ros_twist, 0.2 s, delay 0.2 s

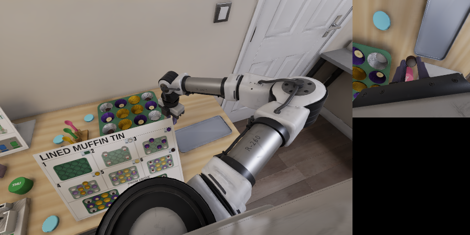R 661 -119 99, 0 -1 -100, -83 -55 0, 27. Base. Head -16 52. Camera 242 -21 669, 59 -17 -79, -28 -96 0

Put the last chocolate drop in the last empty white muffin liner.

twist: {linear: {x: 0.166, y: 0.109, z: -0.055}, angular: {x: 0.00, y: 0.02, z: 0.30}}
gripper: {position: 0.025}
cmd_vel: {linear: {x: 0.000, y: 0.000}, angular: {z: 0.00}}
head: {pan: 0.00, tilt: 0.00}
